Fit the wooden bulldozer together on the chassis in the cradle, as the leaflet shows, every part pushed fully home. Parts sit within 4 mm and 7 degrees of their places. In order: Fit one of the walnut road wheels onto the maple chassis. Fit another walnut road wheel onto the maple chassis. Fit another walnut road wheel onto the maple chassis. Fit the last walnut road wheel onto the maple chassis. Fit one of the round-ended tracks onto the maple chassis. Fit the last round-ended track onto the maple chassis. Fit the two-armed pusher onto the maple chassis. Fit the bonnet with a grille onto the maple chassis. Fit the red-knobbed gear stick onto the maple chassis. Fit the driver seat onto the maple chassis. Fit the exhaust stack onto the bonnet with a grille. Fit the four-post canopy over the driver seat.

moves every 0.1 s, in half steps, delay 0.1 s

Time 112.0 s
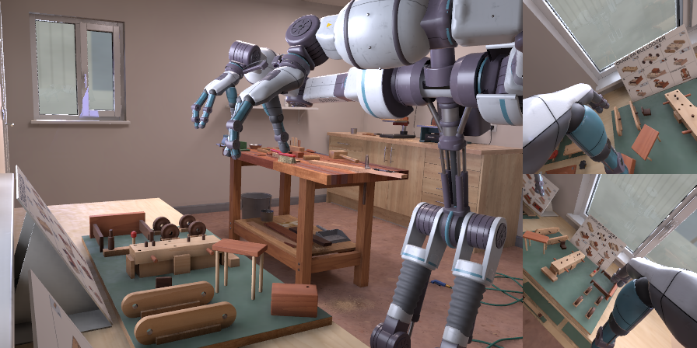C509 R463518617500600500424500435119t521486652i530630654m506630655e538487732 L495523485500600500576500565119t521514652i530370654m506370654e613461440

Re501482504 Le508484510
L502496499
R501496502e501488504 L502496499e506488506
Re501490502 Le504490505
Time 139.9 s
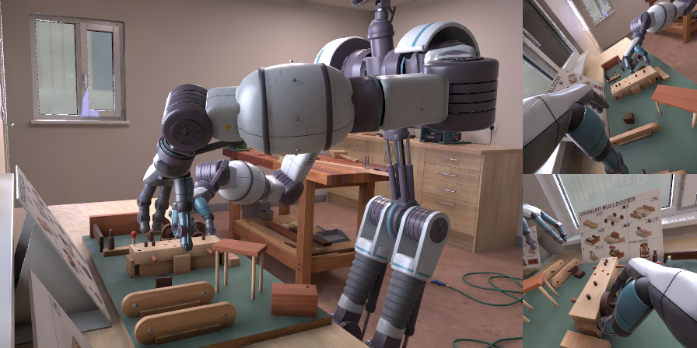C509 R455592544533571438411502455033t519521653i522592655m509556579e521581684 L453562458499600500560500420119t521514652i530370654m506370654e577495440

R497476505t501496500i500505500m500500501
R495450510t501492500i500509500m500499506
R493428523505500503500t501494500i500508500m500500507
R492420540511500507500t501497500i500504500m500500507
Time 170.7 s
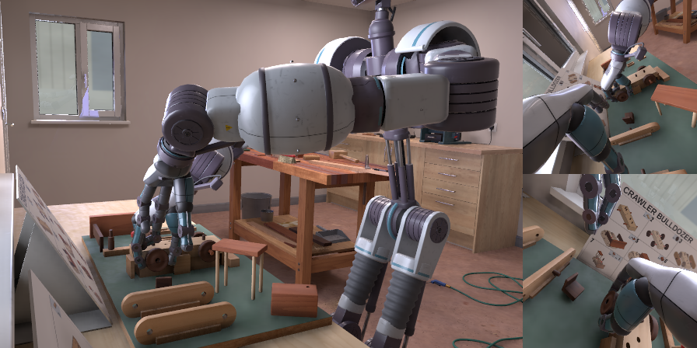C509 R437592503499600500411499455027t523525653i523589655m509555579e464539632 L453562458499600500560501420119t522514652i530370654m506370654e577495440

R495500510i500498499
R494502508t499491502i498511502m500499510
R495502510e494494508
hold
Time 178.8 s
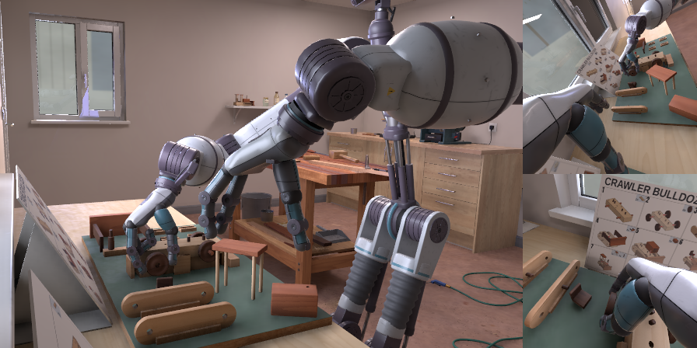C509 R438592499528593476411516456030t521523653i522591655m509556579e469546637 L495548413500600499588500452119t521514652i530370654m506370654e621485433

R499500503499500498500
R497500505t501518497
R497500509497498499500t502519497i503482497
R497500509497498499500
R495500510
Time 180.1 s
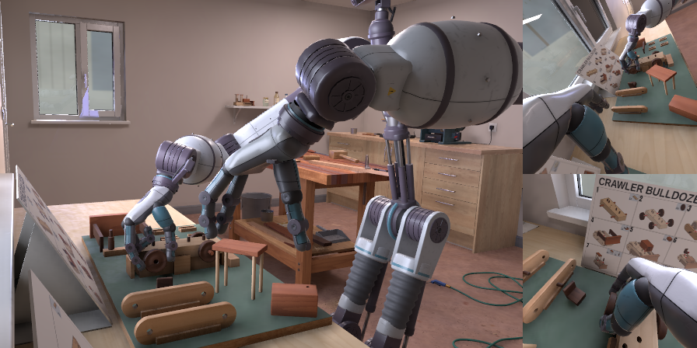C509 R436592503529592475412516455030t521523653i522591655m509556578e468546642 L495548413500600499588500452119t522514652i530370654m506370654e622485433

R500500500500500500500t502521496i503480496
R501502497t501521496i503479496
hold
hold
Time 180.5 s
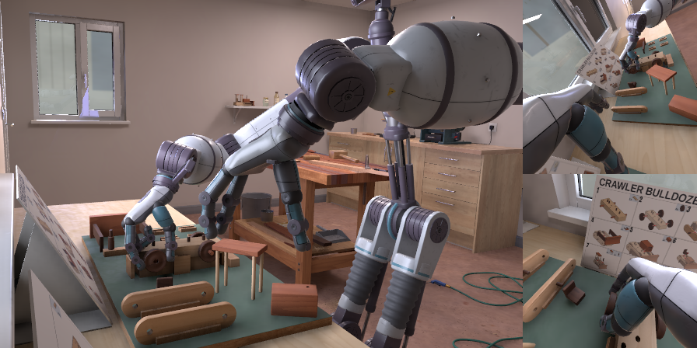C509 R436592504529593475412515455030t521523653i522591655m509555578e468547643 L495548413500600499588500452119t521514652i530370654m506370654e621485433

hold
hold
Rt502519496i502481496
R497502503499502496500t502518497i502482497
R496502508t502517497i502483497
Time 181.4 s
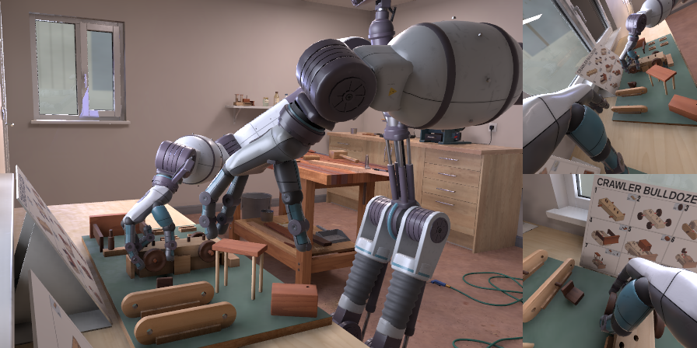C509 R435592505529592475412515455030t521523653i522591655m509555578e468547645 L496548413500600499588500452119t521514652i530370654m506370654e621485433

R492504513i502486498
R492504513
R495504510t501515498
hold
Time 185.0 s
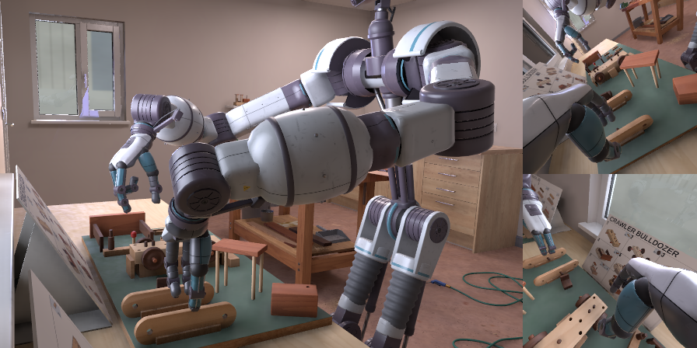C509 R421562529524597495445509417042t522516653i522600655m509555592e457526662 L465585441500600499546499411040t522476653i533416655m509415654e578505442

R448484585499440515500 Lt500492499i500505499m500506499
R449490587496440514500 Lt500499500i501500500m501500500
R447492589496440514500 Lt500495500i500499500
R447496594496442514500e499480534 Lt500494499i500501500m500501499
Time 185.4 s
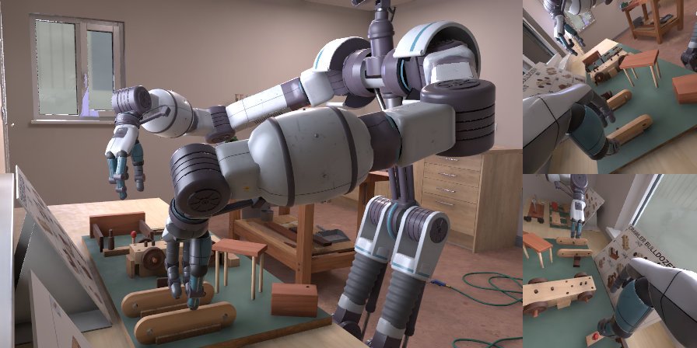C509 R411559545515599501480504402041t522516653i522600655m509554593e457522669 L465585441500600499546499411031t522470653i534419654m509418654e578505442

R449502593494446513500e500484532 Lt501482496i499508498m499508497
R448516591492454509500e504494524 L500500500t500499500i500499500m499500500
R453528581494462506500e505500515 Lm500497501
R468536557497476505500
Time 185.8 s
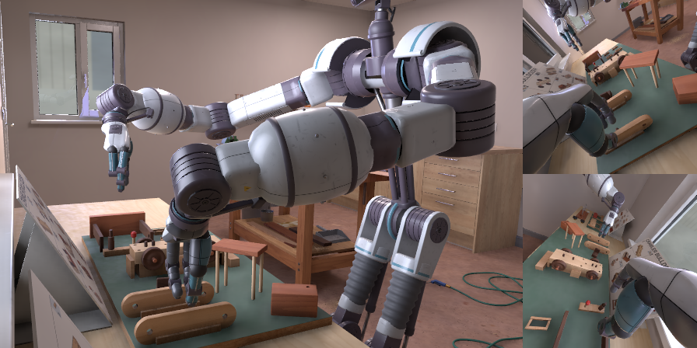C509 R400559565504600500519499402041t522516653i522600655m509554593e457520676 L465585441500600499546499411017t522459651i533422653m509422652e578505442

R484538528501490502500
R493524511
hold
R500500500
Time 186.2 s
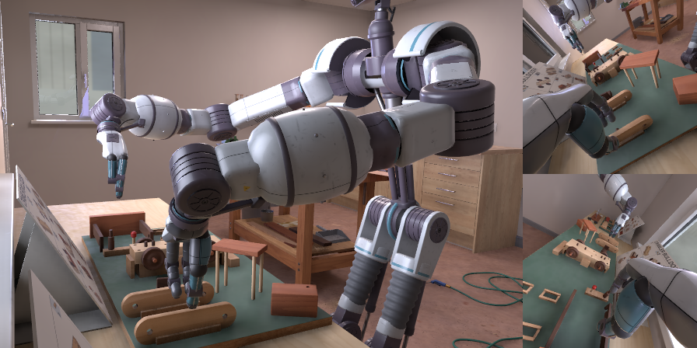C509 R395566573502600498530498404041t522516653i522600655m509554593e458521678 L465585441500600499546499411030t521467653i534416654m509417654e578505442

hold
hold
hold
L498520501500498500500
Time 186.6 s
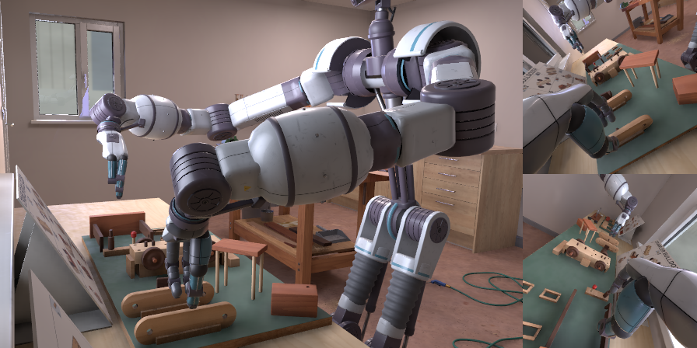C509 R396566573502600499529498404041t522516653i522600655m509554593e458521678 L465585441500600499546499411030t521467653i534416654m509417654e578505442

L498540501501498497500
L501542502
L500528500e495506504
L500514500
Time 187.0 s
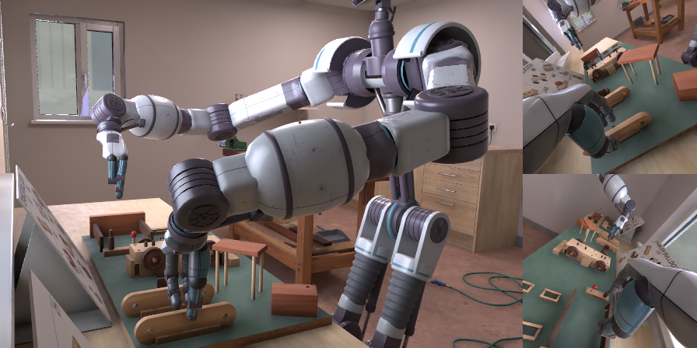C509 R395566573502600499529498404041t522516653i522600655m509554593e458521678 L465592441501600500546499411030t522467653i534416654m509417654e576508444

hold
hold
hold
Lt500498500i500501500m500501500
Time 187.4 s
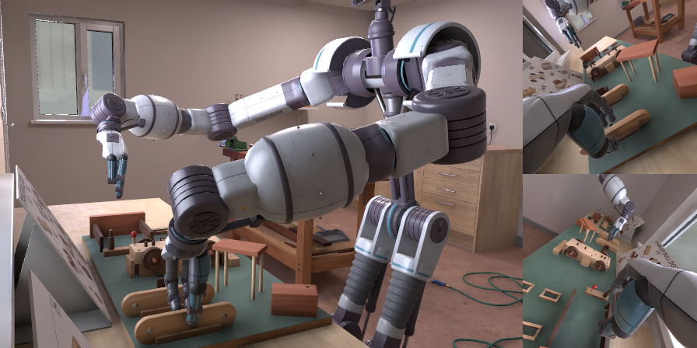C509 R396565573502600499529498404041t522516653i522600655m509554593e458521678 L465593442501600500546499411030t522467653i534416654m509417654e575508444

L499502498t500495500i500505500m500504500
Lt500491500i500508500m500508500
Lt500490500i500510500m500510500
Lt500496499i500502499m500501499
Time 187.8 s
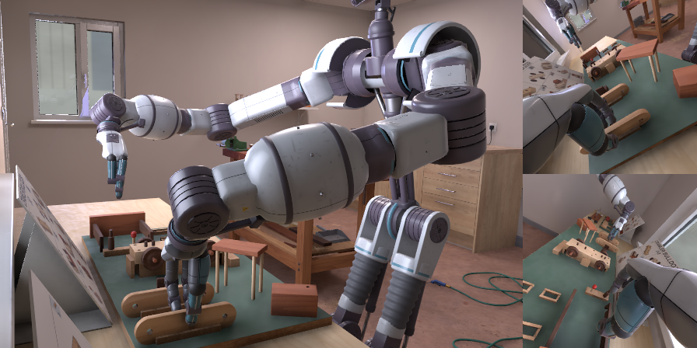C509 R395566573502600499529498404041t522516653i522600655m509554593e458521678 L465593441501600500546499411016t522460653i534424655m509424654e575508444

Lt501485495i499507497m500506497
Lt499500500i500502500m500502500
Lt499505501i500499501m500502501
Lt501495499i499501500m500501500
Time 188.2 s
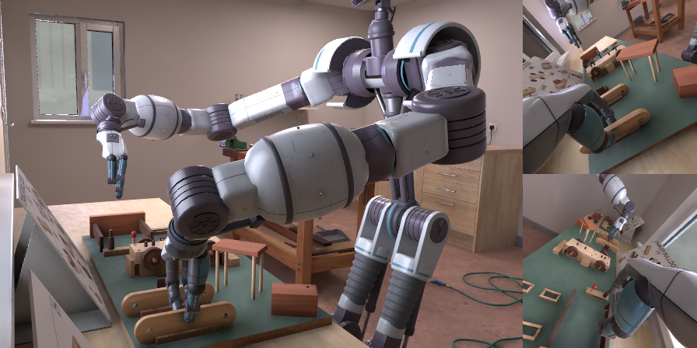C509 R396566573502600499529498404041t522516653i522600655m509554593e458521678 L465593441501600500546499411010t522456652i534426654m509426654e575508444

L500498500t503478492i498508497m499507496
L501482502t505463484i497517493m499516492
L499458504i498518493m499517492
L494436521t504469486
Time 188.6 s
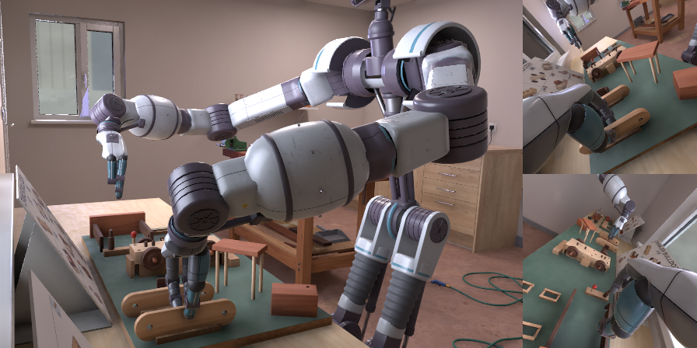C509 R395566573502600499529498404041t522516653i522600655m509554593e458521678 L465589442501600499546499411006t522453651i533427654m510427653e576507443

L489426542e511466488
L483428563e505466490
L477434577i496516494e500470494
L476442586t503471487i497515494e493478498
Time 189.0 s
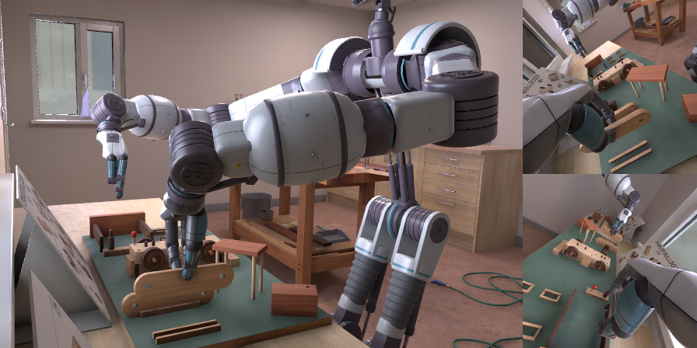C509 R396566573502600499529498404041t522516653i522600655m509554593e458521678 L462575452501600499546499411006t522453651i534427654m510427653e578501441

L475446589t503472488m498515493e487480500
L475448590t503473488i498515494e482482502
L476452592e478484505
L474452593t503474489i497514495m498514493e473482507
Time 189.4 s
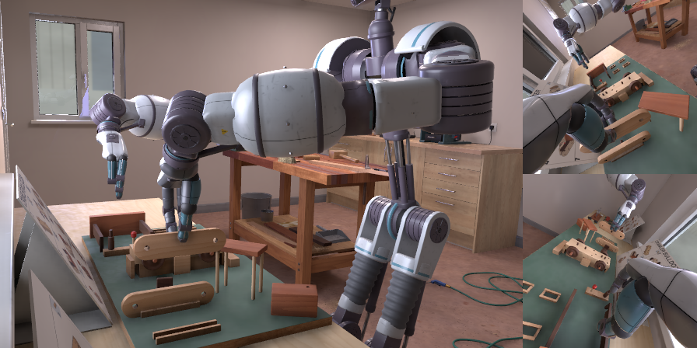C509 R396566573502600499529498404041t522516653i522600655m509554593e458521678 L456563474501600499547499412006t522453651i534427654m510427653e574495441

L473454595503502501500e467482509
L473458595e464486512
L473458595e462486513
L473460595t503475490i498514495e459484516
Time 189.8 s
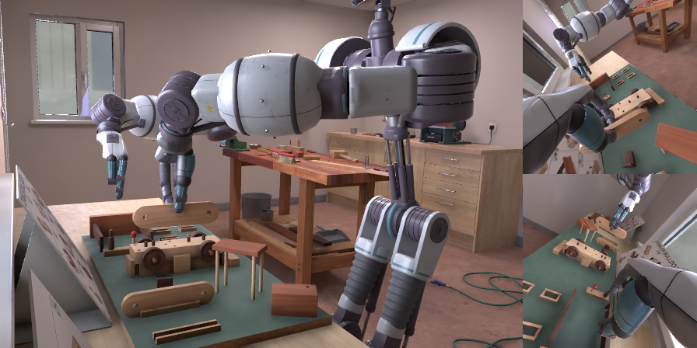C509 R396566573502600499529498404041t522516653i522600655m509554593e458521678 L451554492501600500546499411006t522453651i533427654m509427653e569493443

L474470599e454488520
L472478600e451492523
L471490602t503476490i497513495m498513494e448496528
L472510600e445506531
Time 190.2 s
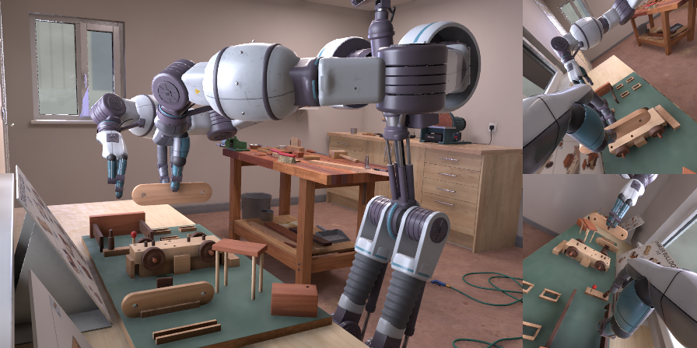C509 R396566573502600499529498404041t522516653i522600655m509554593e458521678 L445548513500600500546500411006t522453652i534427654m509427653e559489447

L473528595t503477491i498512495e448512534
L477554583t503476490i498513495e454526534
L481572570501502502500t503475490i498514495e460536532
L487590551e472546528
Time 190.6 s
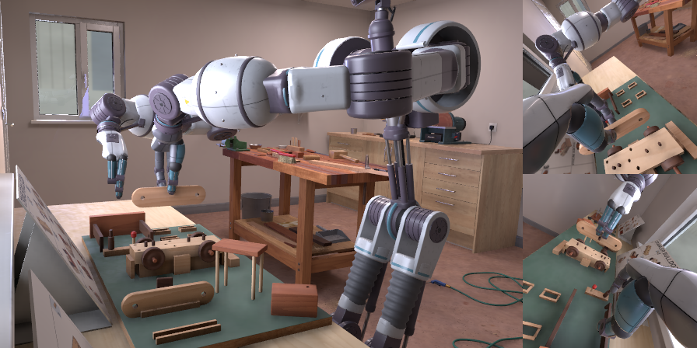C509 R395566573502600499529498404041t522516653i522600655m509554593e458521678 L439559535501600500545499411006t522453652i533427654m508427653e545494456

L491600537t503474489i498514494m500514493e481552525
L492598522e488550521
L498598513e494552519
L499580504e498542513
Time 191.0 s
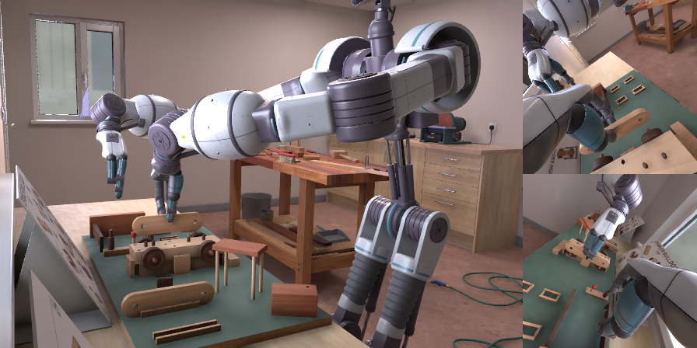C509 R396566573502600499529498404041t522516653i522600655m509554593e458521678 L437580541501600500545500411006t522453652i533427654m510427653e541505462

L498550501e501526508
L500524500t503473488i498515494e502512506
hold
hold
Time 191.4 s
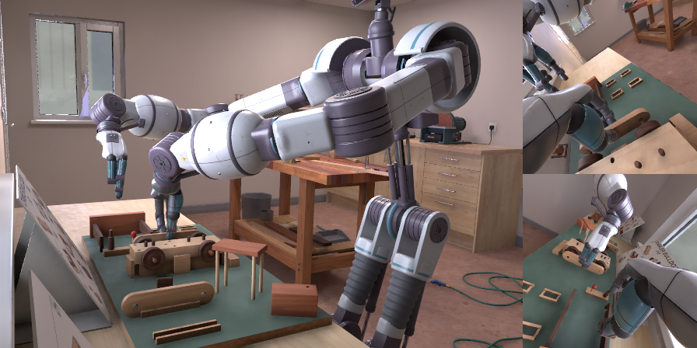C509 R395565573502600499529498404041t522516653i522600655m509554593e458521678 L437587541500600500545500411006t522453652i533427654m510427653e541508463

hold
hold
hold
hold
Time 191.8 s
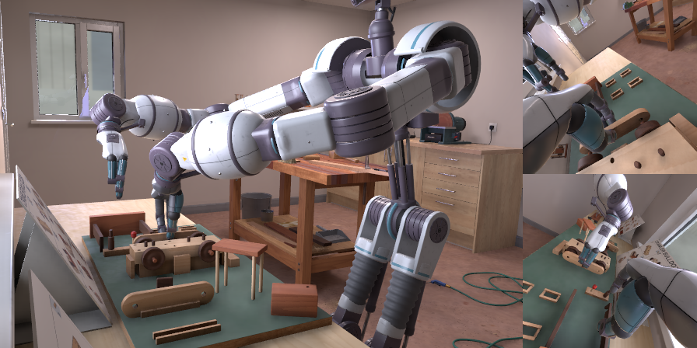C509 R395566573502600499529498404041t522516653i522600655m509554593e458521678 L437587541500600500545500411006t522453652i533427654m510427653e541509463

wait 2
L499500498503500501500
L501500497504500501500
L501500496504500501500
hold
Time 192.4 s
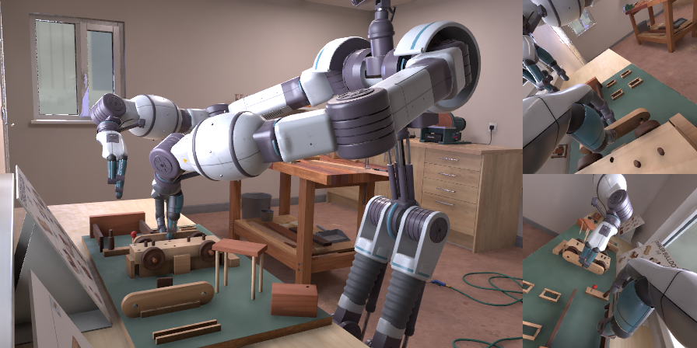C509 R396566573502600499529498404041t522516653i522600655m509554593e458521678 L437587540500600503545502411006t522453652i533427654m510427653e543510463

L499498496503500501500
L501500496503500501500
L503500495503500501500
L504500494503500501500
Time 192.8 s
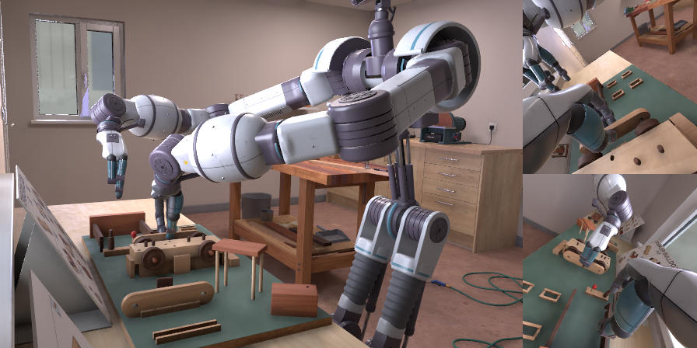C509 R395566573502600499529498404041t522516653i522600655m509554593e458521678 L437587540499600504545504411006t522453652i533427654m510427653e543511462

L504500492
L504500492
L504500492
L504500492
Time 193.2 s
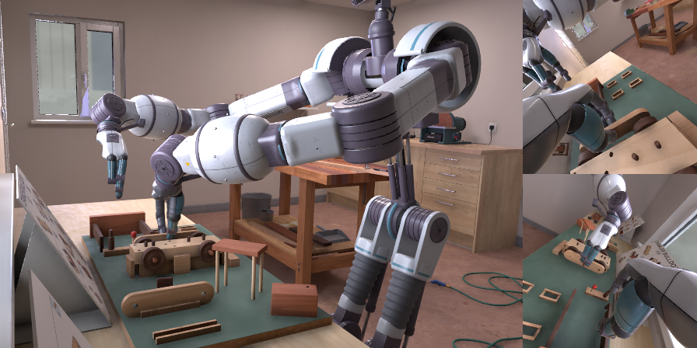C509 R396566573502600499529498404041t522516653i522600655m509554593e458521678 L438587538498600505545505411006t522453652i533427654m510427653e545511461

L506500492
L504500492
hold
hold
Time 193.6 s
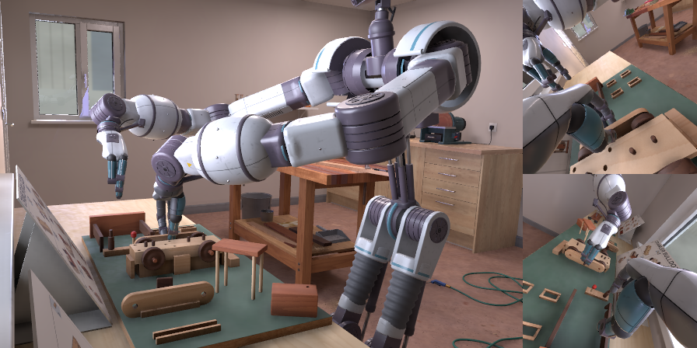C509 R396566573502600499529498404041t522516653i522600655m509554593e458521678 L439587537498600505545505411006t522453652i533427654m510427653e546511460

hold
Lt501486496i499507498m499507497
L499498503t500499500i500501500m500501500
Lt500501500i500499500m500499500
L500498500
L500488500497500499500t500500499i500499499m500499499
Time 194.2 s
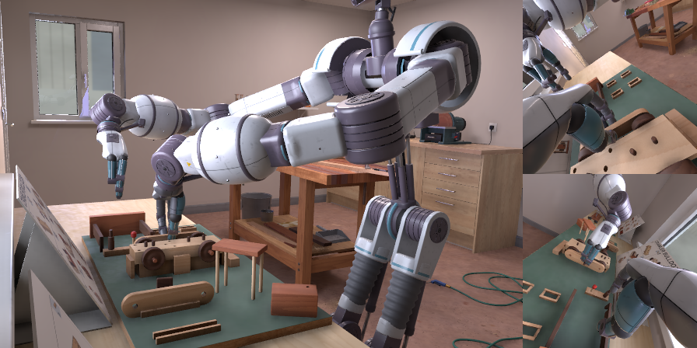C509 R396566573502600499529498404041t522516653i522600655m509554593e458521678 L439587537498600505545505411009t522456652i533426654m510426654e546511460

L496478501495500497500i500499500m500499500
L491482505487502494500t500505500i500495500m500495500
L487496506477502489500t500511501i500490501m500491501e453456522
L484500508473500488500t500514502i500487501m500488501e442452530
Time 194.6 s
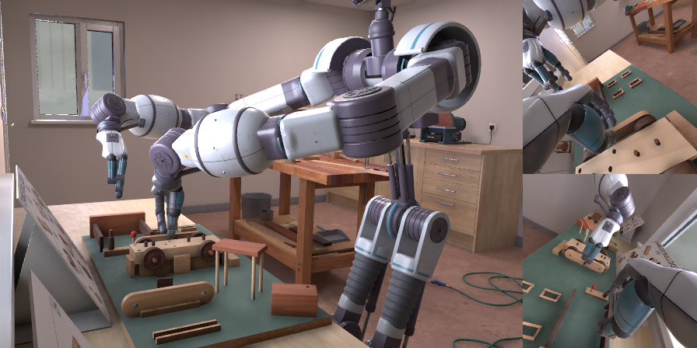C509 R396565573502600499529498404041t522516653i522600655m509554593e458521678 L438584537502600498544498410015t522458652i533423654m510423654e540505463

L482500508473500488500t500515501i500487501m499488501e446458535
L487504506475500487500t500512500i500489500m499490500e449466536
L493508504475500487500i500494500e453468537
L497512503475500489500t500504500i501498500
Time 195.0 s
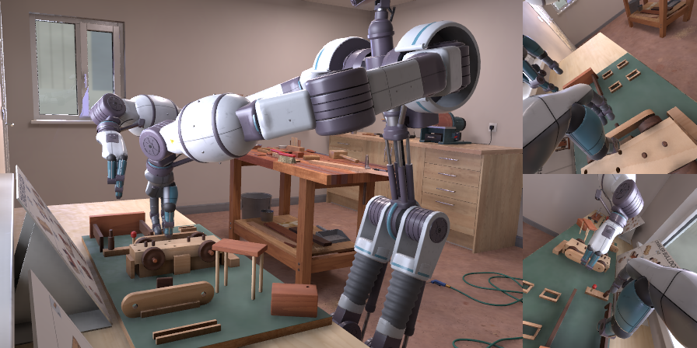C509 R395566573502600499529498404041t522516653i522600655m509554593e458521678 L435584538510598481543479412043t522473653i533409655m509410655e532499468

L497508505476500491500
L499510504480500492500
L499508503485500494500
L498502501492500496500
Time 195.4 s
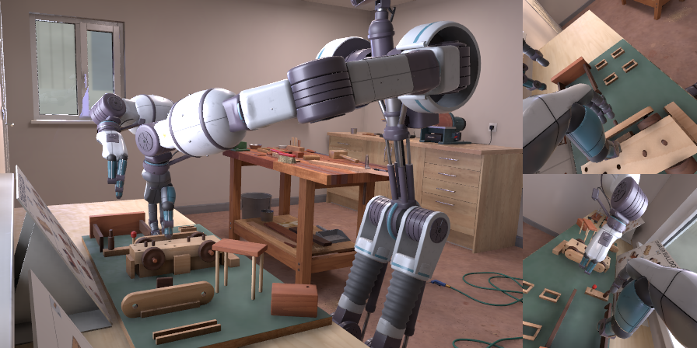C509 R396566573502600499529498404041t522516653i522600655m509554593e458521678 L435586538517592465541461418050t522477653i534407655m509407654e524495476

hold
hold
hold
hold
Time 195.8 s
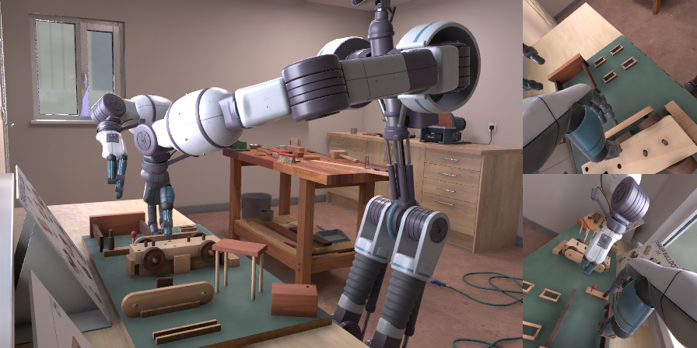C509 R395566573502600499529498404041t522516653i522600655m509554593e458521678 L435587538519591462541458419050t522477653i534407655m509407654e522494477

L503502497
L504502494498502501500
L506502492
L505500490
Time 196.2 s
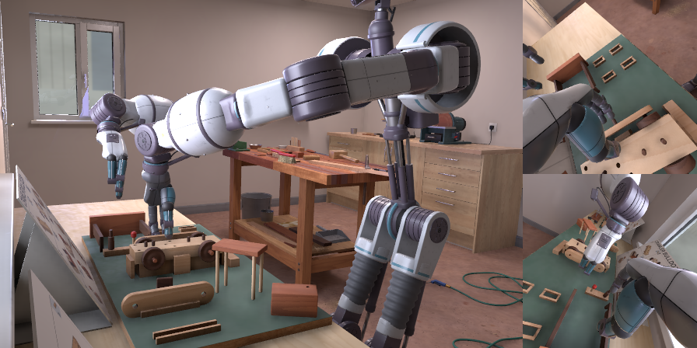C509 R395566573502600499529498404041t522516653i522600655m509554593e458521678 L435587537518590462540457419050t522477653i534407655m509407654e523494477

L507500489
L506500492
L503500495
hold
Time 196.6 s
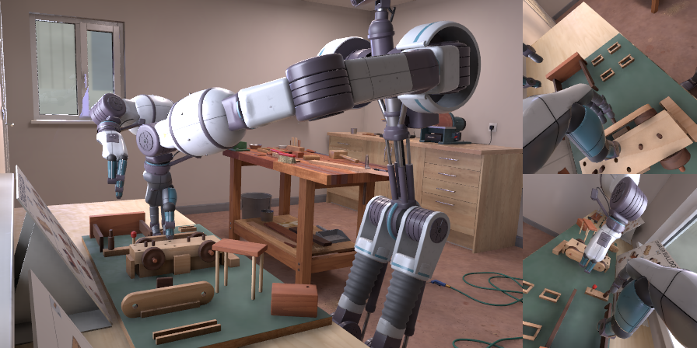C509 R395566573502600499529498404041t522516653i522600655m509554593e458521678 L436587535518590461540457419051t522477653i534405655m509407654e524494475

Li499502499
hold
L501496497i499503499
L499476503i499503500
L496456508i500504500e497470499
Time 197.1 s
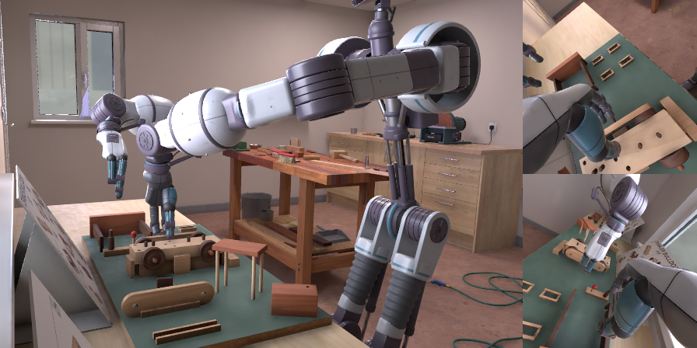C509 R395566573502600499529498404041t522516653i522600655m509554593e458521678 L437586535518590461540457419051t522477653i533405654m509407654e524494475

L496450508
L496460508i501500500
L499480504i500499500
hold
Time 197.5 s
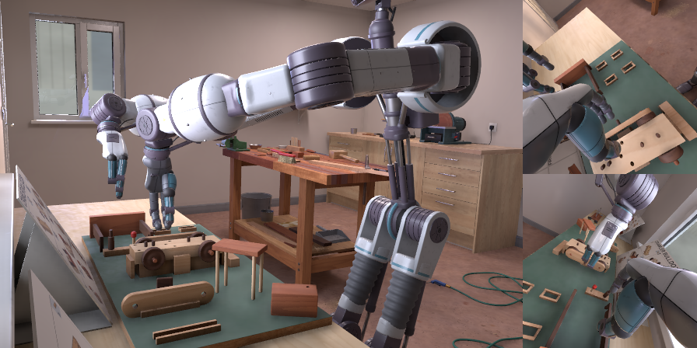C509 R396566573502600499529498404041t522516653i522600655m509554593e458521678 L436577537518590461540457419049t522477653i534408654m509407654e523488475

hold
hold
L505496477503500501500t500499500i500501500m500501500
L513490449505500503500t500495500i500504500m500505500
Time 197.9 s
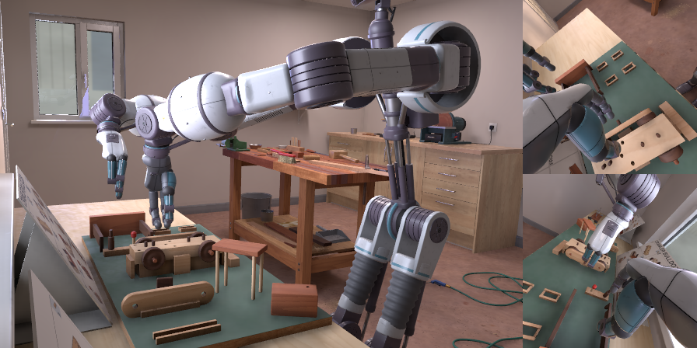C509 R395566573502600499529498404041t522516653i522600655m509554593e458521678 L436577536518590461540457419049t522477653i533407654m509407654e523488475

L520490420510498505500t500492500i500508500m500508500e555500444
L522494402515498506500t500489500i500510500m500510500e569504435
L524494395517500507500t500498500i500501500m500501500e577512434
L525496397518500509500t501486497i499506499m500506498e580518437
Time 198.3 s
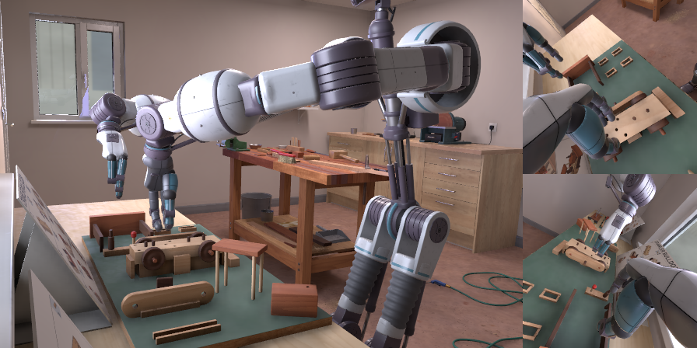C509 R396566573502600499529498404041t522516653i522600655m509554593e458521678 L441575516514595471542468415031t522468653i533416654m509416654e538489460

L523494398518498509500t500501500i500501500m500502500e580520444
L522496396518498509500t499498501i500503501m500504501e577522453
L524500395518500509500t499504501i501499501m500499501e573522459
L524502395520500508500t501486497i500506499m500506498e567522467
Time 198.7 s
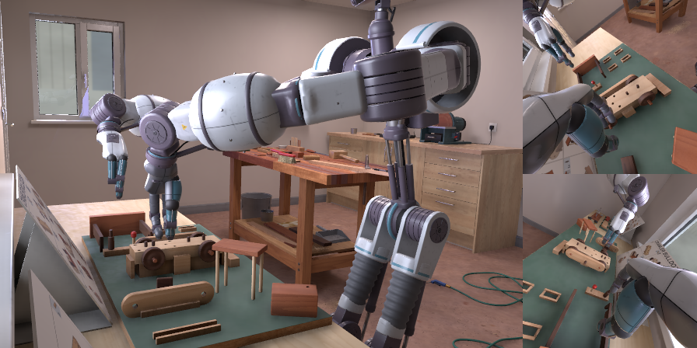C509 R395565573502600499529498404041t522516653i522600655m509554593e458521678 L445573494507598484544482412028t521466653i533417655m509418655e555494450

L525510397518498509500t500499500i500502500m500501500e561526473
L521512398515498508500t500493499i500504499m500504499e552526480
L522526406513500506500t499506501i500499500m500498501e539530489
L520540420512500504500t500504501i500499500e526532496
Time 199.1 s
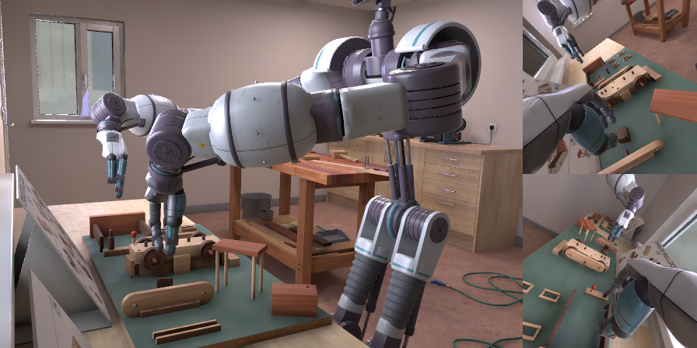C509 R396565573502600499529498404041t522516653i522600655m509554593e458521678 L449576475501600495546495411018t522460652i533421654m509421654e565498446

L512540448
L504536473
L500522494
hold
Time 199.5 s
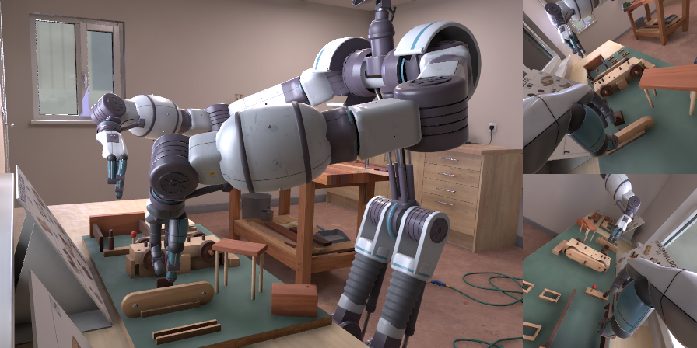C509 R395566573502600499529498404041t522516653i522600655m509554593e458521678 L452584466500600499546499411024t522465653i533420654m509420654e568504446

hold
hold
hold
hold
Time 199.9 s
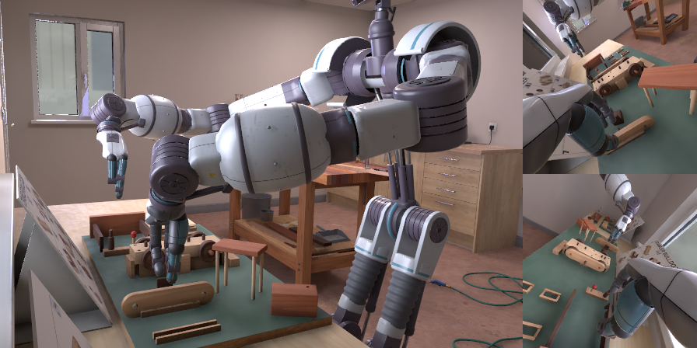C509 R396566573502600499529498404041t522516653i522600655m509554593e458521678 L452584466500600499546499411024t522465653i533420654m509420654e568504446

L502522499501498502500
L506540498
L506544498
L499528498500500500500
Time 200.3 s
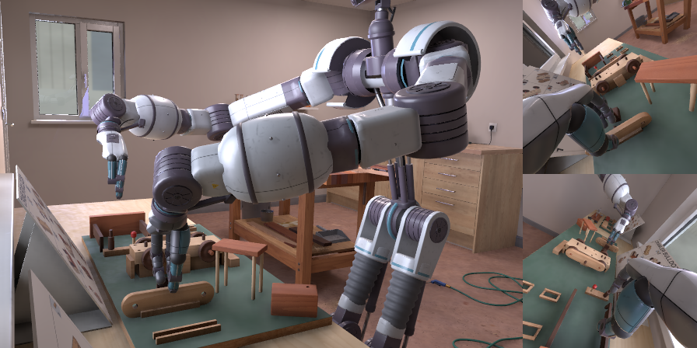C509 R396566573502600499529498404041t522516653i522600655m509554593e458521678 L452590465499600499546500411024t522465653i533420654m509420654e568507446

L498514501
L501506502
hold
hold
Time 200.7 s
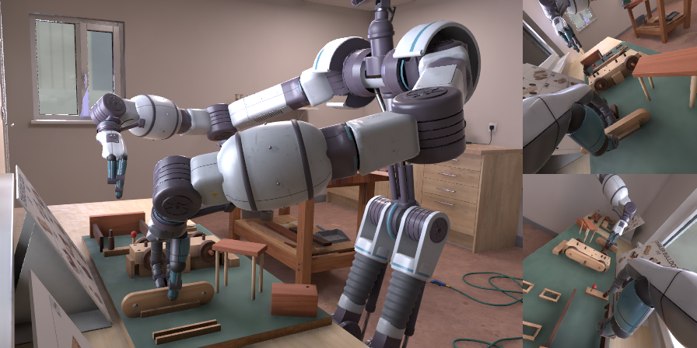C509 R395566573502600499529498404041t522516653i522600655m509554593e458521678 L452592465499600499546499411024t522465653i533420654m509420654e568509447

L500502500t500498500i500501500m500501500
Lt500494500i500504500m500504500
hold
Lt500495500i500504500m500504500
Lt500495500i500504500m500504500
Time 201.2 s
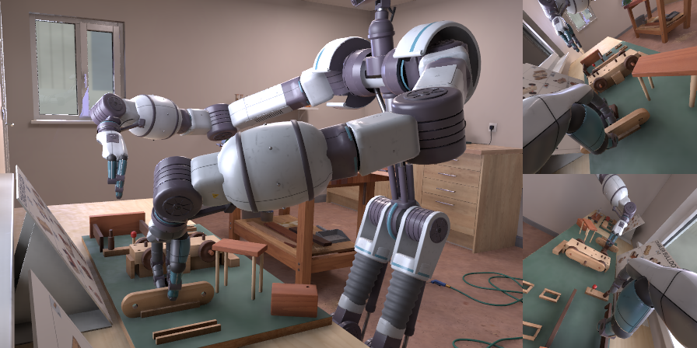C509 R395566573502600499529498404041t522516653i522600655m509554593e458521678 L452593465499600499546499411016t522460653i533423654m509423654e568509447

Li500504500m500504500
Lt500497499i500501500m500501500
Lt501486495i499506498m500506497
Lt502476491i498511496m499510495
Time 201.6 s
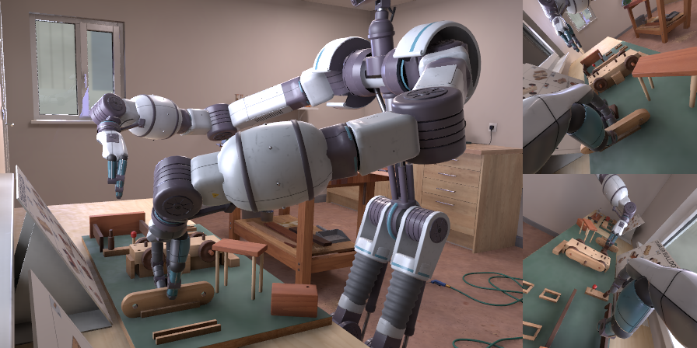C509 R396566573502600499529498404041t522516653i522600655m509554593e458521678 L452593465499600499546499411010t522456653i533426655m509426654e568509447

L500498500t503474489i498513495m499512494
L500482500t503473489i498514495m499513494e501484496
L500460500e503474491
L499434503e508466487
